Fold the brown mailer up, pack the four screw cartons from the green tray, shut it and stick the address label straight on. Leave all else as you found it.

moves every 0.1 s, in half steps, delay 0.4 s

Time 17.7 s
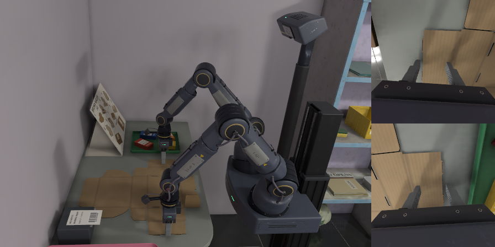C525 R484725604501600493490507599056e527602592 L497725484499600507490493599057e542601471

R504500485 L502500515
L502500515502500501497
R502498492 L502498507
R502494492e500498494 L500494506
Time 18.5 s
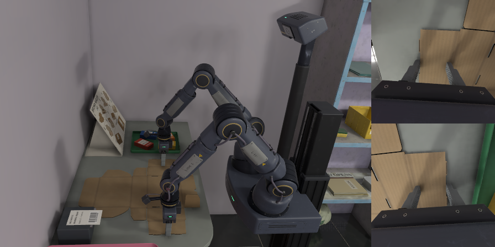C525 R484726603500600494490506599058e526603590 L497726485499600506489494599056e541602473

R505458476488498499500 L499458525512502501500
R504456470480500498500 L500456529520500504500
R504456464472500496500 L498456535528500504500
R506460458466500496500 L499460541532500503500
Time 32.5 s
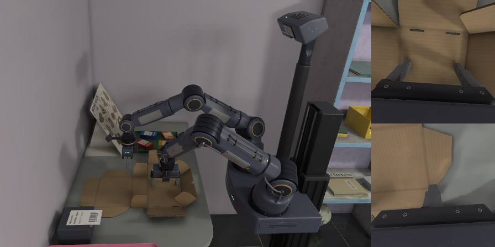C525 R446715569500600500490500599000e515621569 L490725554496594534599500510099e526617486

R518494503
R520484504
R524478503500500500500
R530478504499500502500
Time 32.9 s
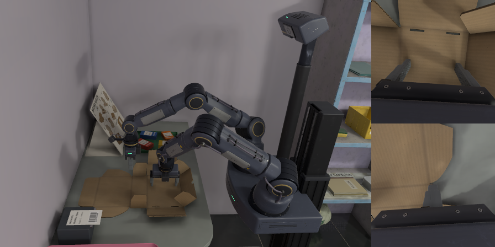C525 R449716569500600500490500599000e517619569 L489725554496594534599500510100e525618486

R536476506500500506500
R542476506500500508500
R546482505499500510500
R550486506499500510500
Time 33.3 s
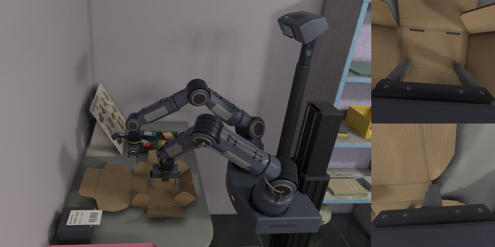C525 R452713570498600499490500599000e520615569 L489725554496594534599500510100e525618486

R552490507499500512500
R552496507498500514500
R552504508498500514500
R548508507499500512500
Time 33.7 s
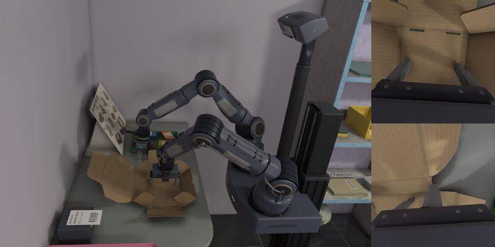C525 R459707570488599499489500599000e528605570 L489725554496594534599500510100e525618486

R544512506499500510500
R538516505499500510500
R530518504500500508500
R524520503500500506500
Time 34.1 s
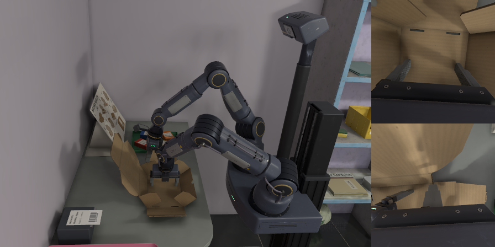C525 R469706572477597497489501599000e537595573 L489725554496594534599500510100e525618486

R512524503
R499526502 L497518497
R494524500 L499506498
L504488495498500499497
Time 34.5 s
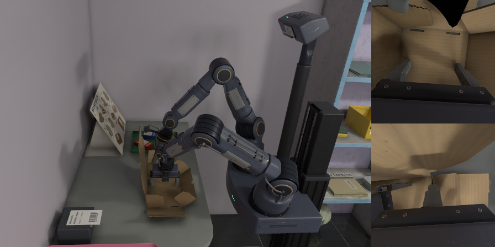C525 R476708572469595496489500599000e542592575 L489725554496594534599500510100e525618486

L509454482490500499500
L516422467482500499496
L531420449476500497500
L549436437474500497500e558436487
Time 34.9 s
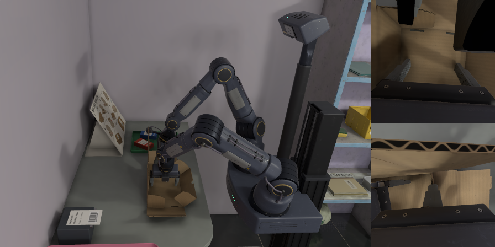C525 R477709573469595496489500599000e542591575 L489725554496594534599500510100e525618486

L560454430474500497500
L566468421472500496500
L559492417476500497500
L551508415480500498500
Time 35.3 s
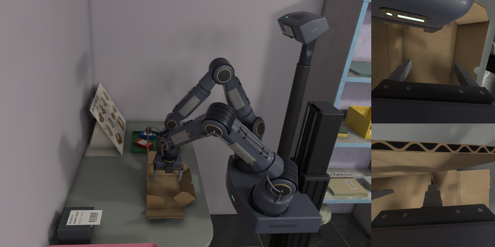C525 R477709572469595497489500599000e542591575 L494711545498598522599500511096e533607486

L529512444488500499500
L510506480494500498500
hold
hold
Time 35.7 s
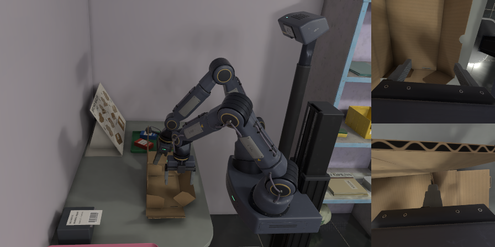C525 R477709572469595497489500599000e542592575 L507706529499600504599501511096e545596482

hold
hold
L498500501
L498502501
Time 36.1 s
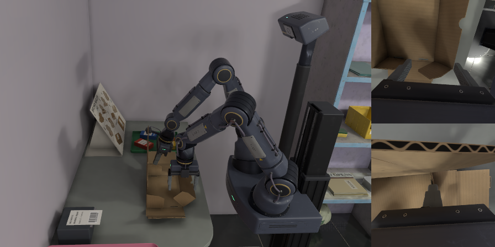C525 R477709572469595497489500599000e542592575 L509707524500600500599500511096e547595481

hold
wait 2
L494498476
L486496452
L479500457
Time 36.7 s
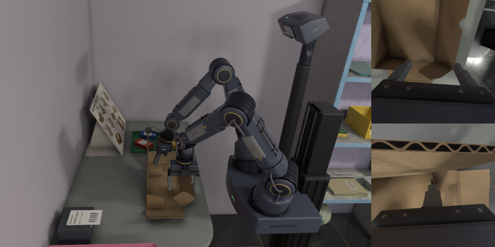C525 R477709572469595497489500599000e542592575 L509707524500600500599500511096e547595481

L475506478500500500496
L471504494
L468498497500498500492
L465500500
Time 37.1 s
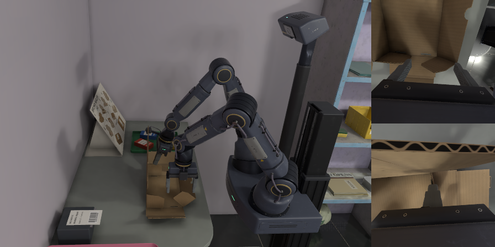C525 R477709572469595497489500599000e542592575 L508707518500600500599500511096e548595478

L465504500499500502496
L465508500
L467512499499500502495
L469516499
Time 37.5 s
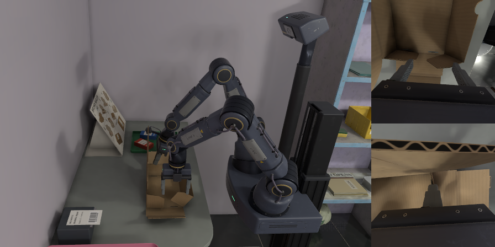C525 R477709572469595497489500599000e542592575 L502707516500600500599500511088e546597477

L473520501
L483522501
R498518501 L495524503
R498506501 L499522504
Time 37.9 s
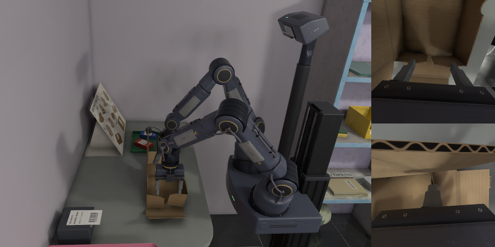C525 R477709572469595497489500599000e542592575 L495708516501600500599499511079e542600477

R498490506499500498500
R502474536496498491500
R509466571495498482500e508486559
R514476596490498478500e498494574
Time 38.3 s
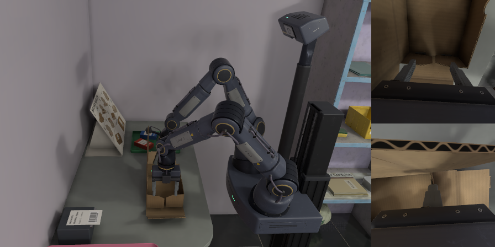C525 R477709572469595497489500599000e542592575 L492709516500600500599500511077e539602478

R516494598486498477500
R517502602486498475500
R515504602486498475500
R514514598484498477500
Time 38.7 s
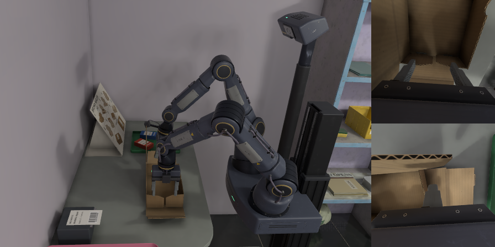C525 R478704582478597494488504599000e544590582 L491709516499600499599501511078e540602478

R512532582481498480500
R510564544477498487500
R505584505474500495500
R502562492482500497500
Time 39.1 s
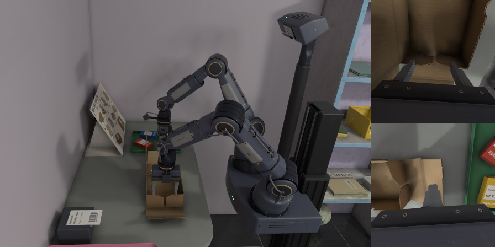C525 R481704604495598483489516598000e539592597 L491709516499600499599501511078e540602478

R501522496494500500500
R501500498
hold
hold
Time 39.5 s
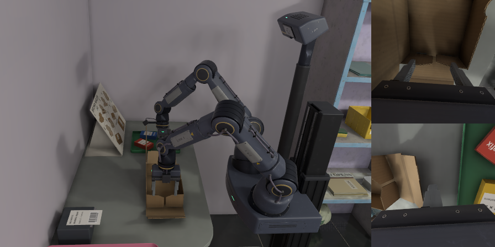C525 R482718611504594467490534594000e529603609 L491709516499600499599501511079e540602478

hold
hold
R501500498
hold
hold
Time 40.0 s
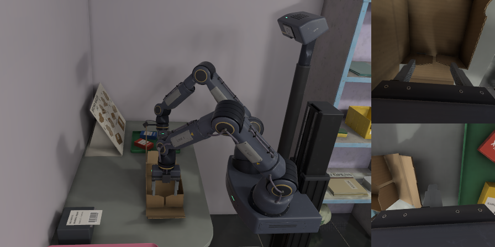C525 R482719611503594466490534593000e527605611 L491709516499600499599501511079e540602478

R501498498
hold
R502496486498500499500
R506492464494500498500
R507484452492500500500
R506474456
R506470458494500498500e514480481
R505470454492500498500
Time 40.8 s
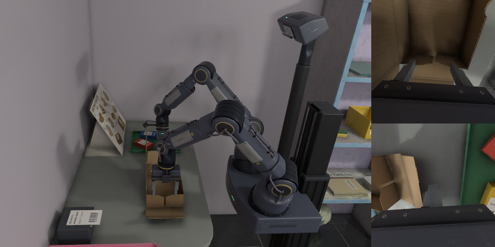C525 R482719609504593465490536593000e528605611 L491709516499600499599501511079e540602478

R507468448492500498500
R506466443
R507466438498500499540
R507462440499500502540
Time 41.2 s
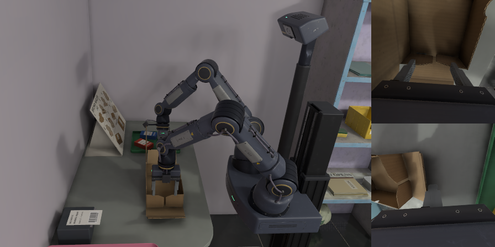C525 R483713600504592460490540591000e530602608 L491709516499600499599501511079e540602478

R505466447499500502540
R505474454500500500540
R503484461500500500540 L504522499
R504492464498500499540
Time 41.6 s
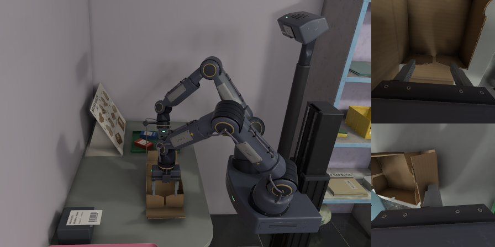C525 R485706589505591458491542590000e534597605 L491709516499600500599501511078e539602478

R504506466498500499540
R504524470
R504536470
R505542468
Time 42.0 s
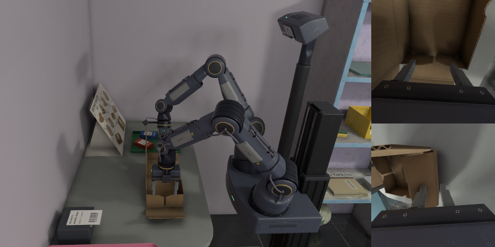C525 R485701580504591458490542590037e539593601 L491709516498600500599502511078e540601478

R502538471506504508464
R497530482513508520500
R492526491519510528500
R490528499522510533500
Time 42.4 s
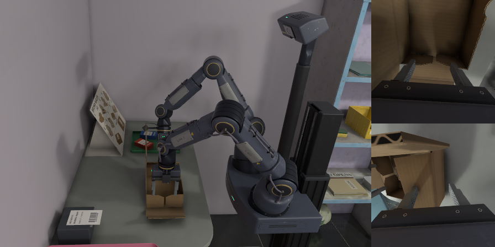C525 R486706573505590457490543590070e536595599 L491709516498600500599502511078e540601478

R486526504522510533500
R486524504521508535500
R484522504521506535495
R482518505521506535500
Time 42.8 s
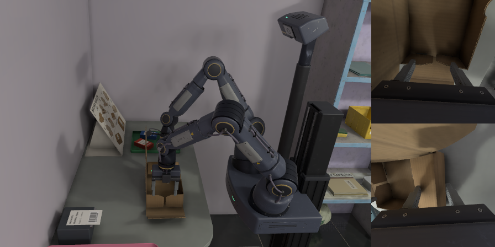C525 R485713570489593466490533594048e536594596 L491709516498600500599502511078e540601478

R479514507521506535492
R481512507521504535500
R481510507517502528490
R490506507509502513486
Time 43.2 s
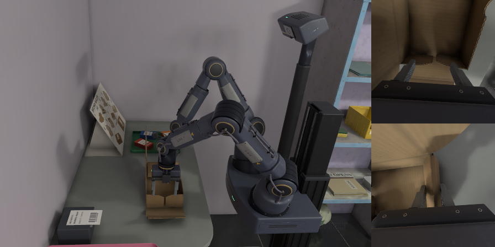C525 R482718570464591481489516598030e537594593 L491709516498600500599502511078e540601478

hold
hold
hold
R494502500501500502495
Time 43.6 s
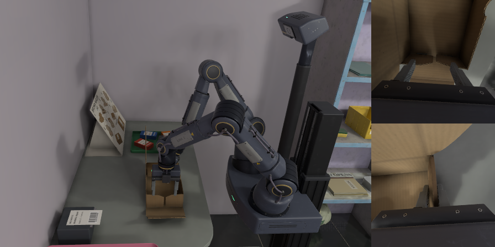C525 R480720571445584493489501599015e533597592 L491709516498600500599502511078e540602478

hold
hold
R494500498
hold
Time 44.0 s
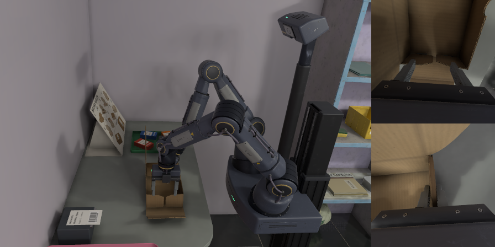C525 R480720572445583494489500599013e532597591 L491709516498600500599502511078e540602478

hold
R496508499
R496518499
R496528499500502500500
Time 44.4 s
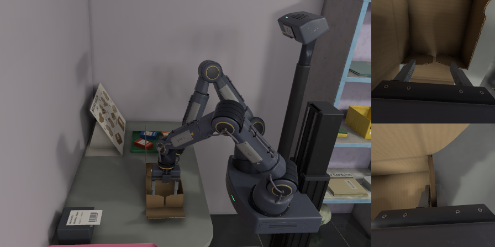C525 R479720572445583494489500599011e532597592 L491709516498600500599502512078e540602478

R497534497
R499534498
R499536498e470530510
R497534497e470532512
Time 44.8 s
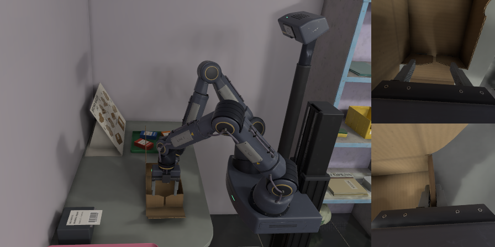C525 R479721572444582494489500599011e531598592 L491709516498600500599502512078e539602478

R497534497e471532508
Re471530506
hold
hold
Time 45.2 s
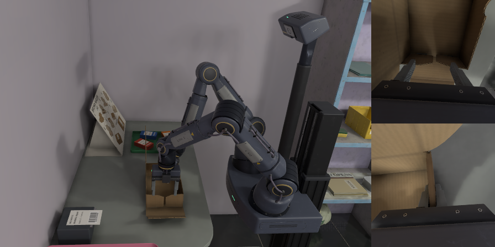C525 R479723572446584494490500599010e529600592 L491709516498600500599502512078e539602478

hold
hold
hold
R495532496
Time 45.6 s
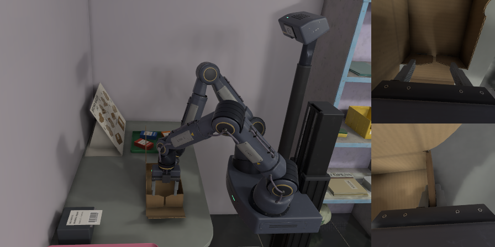C525 R480723572447584494490500599010e529600592 L491709516498600500599502512078e539602478

hold
hold
hold
hold
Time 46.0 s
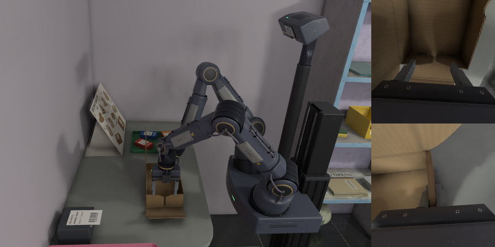C525 R480723572447585494490501599010e529600592 L491709516498600500599502512078e539602478

hold
R495534496
hold
hold
hold
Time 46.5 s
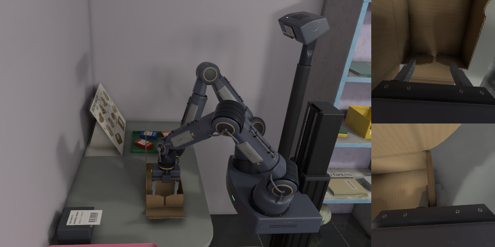C525 R480723572447585494490501599010e529600592 L491709516498600500599502512078e539602478

hold
hold
hold
hold
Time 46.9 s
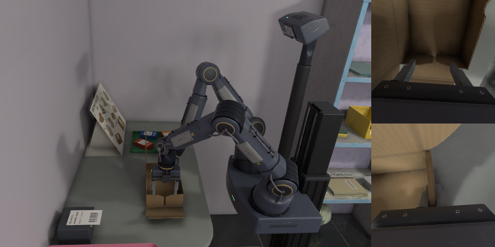C525 R480723572447585494490501599010e529600592 L491709516498600500599502512078e539602478

R495532496500500508508
hold
R495530496
R494528498502500509500
hold
R494530498
hold
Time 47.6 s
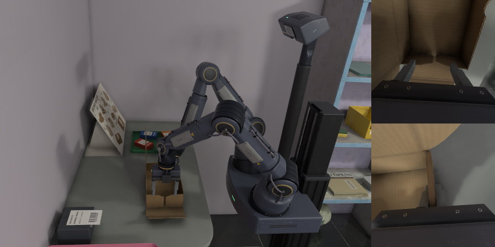C525 R480723572447585493490501599015e529600592 L491709516498600500599502512078e539602478

R494532498
hold
hold
R494532500
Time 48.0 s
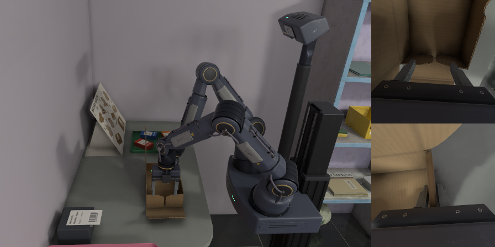C525 R480723572447585493489501599018e529600592 L491709516498600500599502512078e539602478

hold
hold
hold
R494516500501500511503 L514486479501490496493
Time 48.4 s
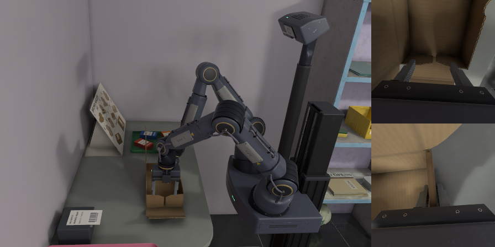C525 R480724572448585493489501599018e529600592 L491709516498600500599502512078e539602478

R494502500502500507500 L525454457501476496470
R501494502504502493500 L524452444502456499500
R508488502504502478500 L521478441502442499460
R515486498504500466500 L518494438505434497500
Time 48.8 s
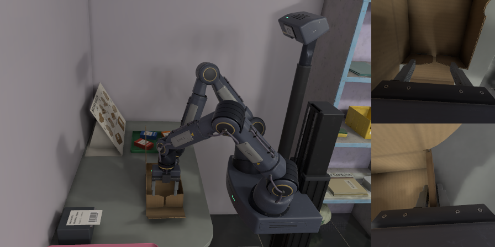C525 R480724572448585493489501599018e529600592 L491709516499600500599501512079e539602478

R520488497504498457500e531502369 L516498438507432498500
R521492498504500451500e513524389 L512500437507428496486
R526496505507502448500 L505502439510426494500
R522498504505500454479 L500502440512424493491
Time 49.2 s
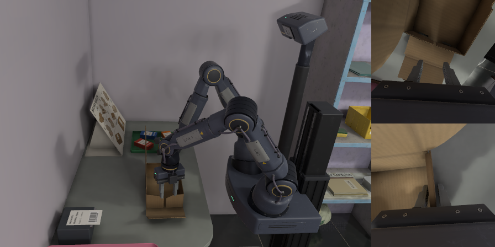C525 R481722572459591496490500599021e534597583 L496702504500600502589499545037e549596472

R512500501503500476500 L498500441513426491500
R506504502 L497502443513426491496
R504502501500500500500 L497510445515426492500
R502502501 L496536457521438493495
